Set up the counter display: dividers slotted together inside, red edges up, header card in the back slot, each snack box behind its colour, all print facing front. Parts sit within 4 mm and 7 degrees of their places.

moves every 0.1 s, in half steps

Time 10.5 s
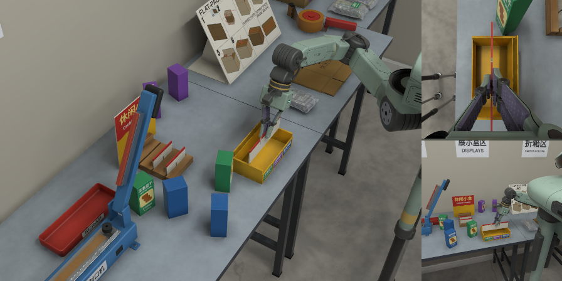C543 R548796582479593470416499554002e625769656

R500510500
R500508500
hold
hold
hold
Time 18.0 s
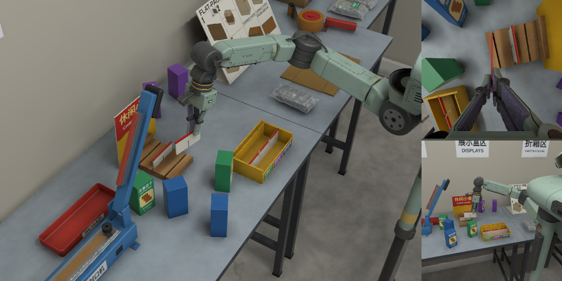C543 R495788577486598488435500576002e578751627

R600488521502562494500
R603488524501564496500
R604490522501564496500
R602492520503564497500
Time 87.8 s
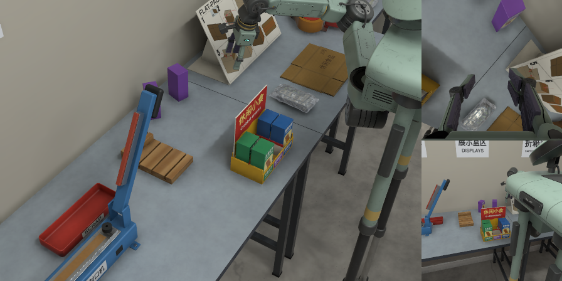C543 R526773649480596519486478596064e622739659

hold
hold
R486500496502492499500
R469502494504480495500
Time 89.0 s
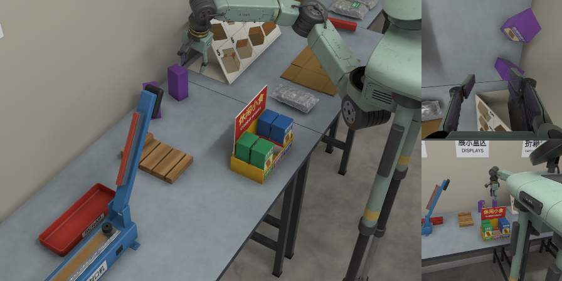C543 R489775642488597520413480546064e584737651

R412504480511440484500
R412504480509440484500
R412504482509440484500
R412506482508440486500
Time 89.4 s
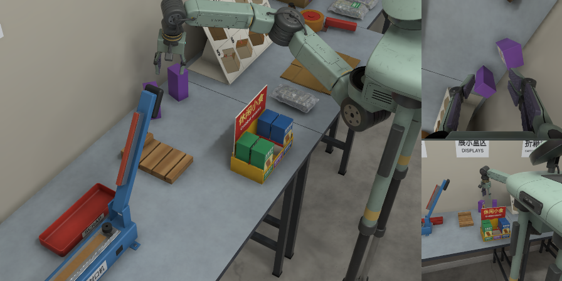C543 R472776638491598520401490508064e564737639

R414508481508440486500
R422514483506446487500
R449526490504466493500
R480534499502486499500
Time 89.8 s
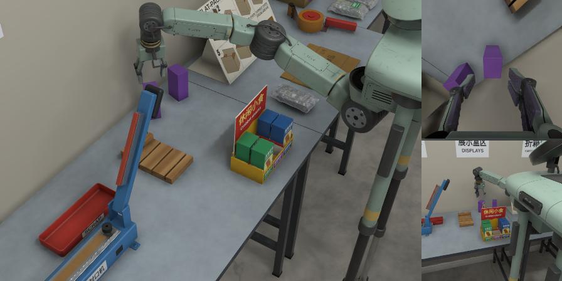C543 R456780635494598521404500471064e549740624

R495524503502496501500
hold
hold
hold
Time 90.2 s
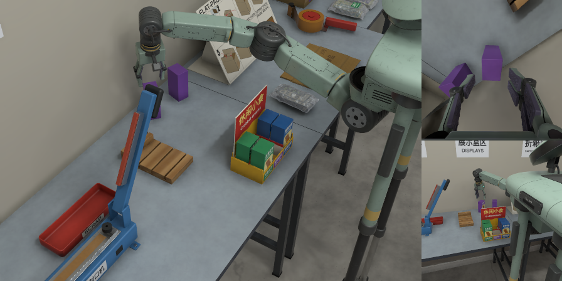C543 R456783635493597522405500470064e548741625

hold
hold
R502500499
hold
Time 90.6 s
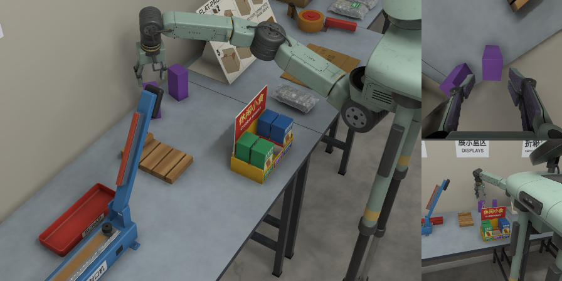C543 R456783635493597522405500470064e549741625

hold
hold
R498518501500502500500
R495536503500506500500
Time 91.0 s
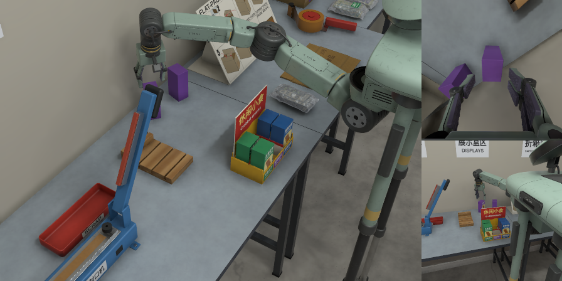C543 R456785635493597522404500471064e549742625

R497550503
R498548501
R500536500
R500524500
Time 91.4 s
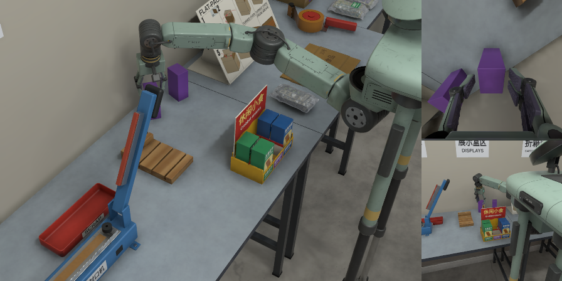C543 R456794635494597522404500472064e549746627

R500512500
hold
hold
R500500500500500500479
hold
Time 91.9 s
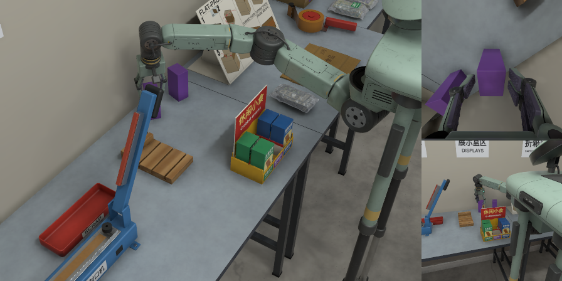C543 R456795635494597522404500472064e549747628

hold
hold
hold
hold
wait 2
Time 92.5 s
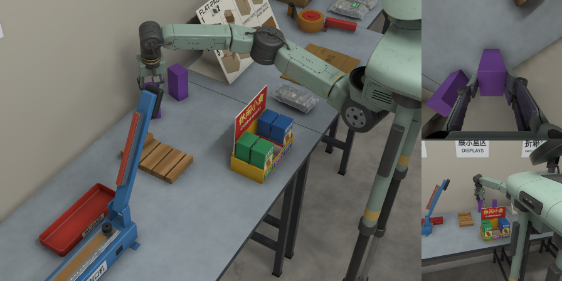C543 R456795635494597522404500472045e549747628

R500484500
R500464500
R500434500
R504416495
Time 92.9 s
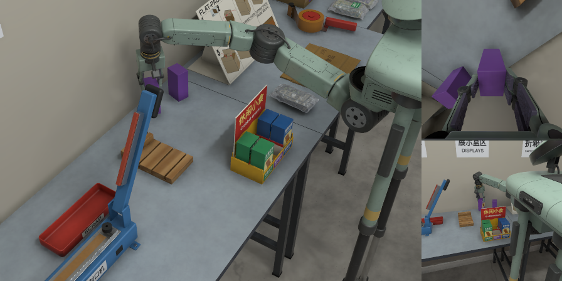C543 R456790635494597522404500472045e548744626

R514418479
R528438460
R546462438
R559480421
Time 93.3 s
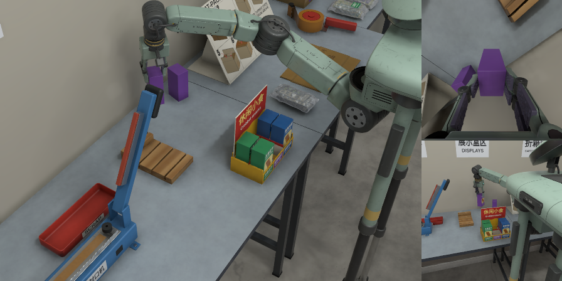C543 R461774627493597522404500472045e552736627

R563486412e533492532
R564486410499502498500
R565488408
R566488408
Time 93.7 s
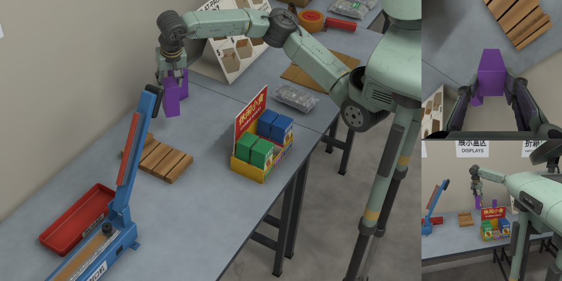C543 R475771608494597522404500473045e558733632

R566488408
R566486408498502499500
R565486408
R564488410
